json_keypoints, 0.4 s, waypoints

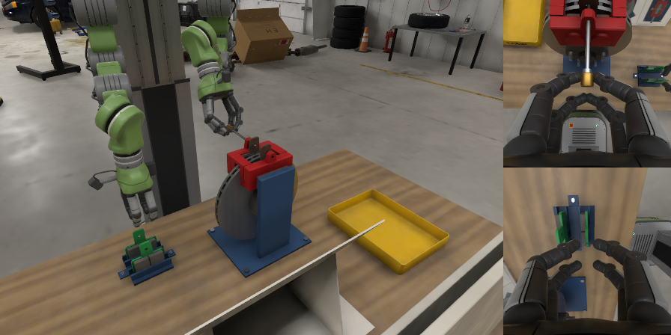R 535 -287 131, 0 0 -100, -100 0 0, 17, tips 18 -16 146, 18 16 146, -18 16 146, -18 -17 146. L 496 -14 275, 53 0 -85, -1 -100 0, 10, tips 19 13 146, 18 -13 146, -18 -5 145, -18 5 145. Base. Camera 1199 -417 640, -71 49 -51, 57 82 0
{"right": {"points": [534.5, -286.6, 250.9, 553.2, -286.7, 131.0, 516.3, -286.6, 130.9], "thumb": [18.4, -16.4, 146.2], "index": [18.4, 16.5, 146.2], "middle": [-18.4, 16.5, 146.2], "ring": [-18.4, -16.5, 146.2]}, "left": {"points": [432.3, -13.2, 376.5, 496.0, -28.6, 274.8, 496.2, 1.5, 274.8], "thumb": [18.5, 12.8, 145.5], "index": [18.4, -13.3, 145.9], "middle": [-18.4, -4.7, 145.1], "ring": [-18.4, 4.6, 145.1]}, "base": [0.0, 0.0, 0.000]}

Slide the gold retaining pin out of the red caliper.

{"right": {"points": [534.7, -286.5, 250.8, 553.0, -286.6, 130.8, 516.9, -286.5, 130.8], "thumb": [18.4, -16.6, 146.3], "index": [18.4, 16.8, 146.3], "middle": [-18.4, 16.8, 146.3], "ring": [-18.4, -16.9, 146.3]}, "left": {"points": [417.2, -13.2, 368.1, 485.3, -23.4, 269.3, 485.4, -3.4, 269.3], "thumb": [18.4, -13.4, 130.3], "index": [18.4, 24.2, 121.5], "middle": [-18.4, 29.8, 118.7], "ring": [-18.4, -29.9, 119.7]}, "base": [-0.2, -0.3, 0.000]}
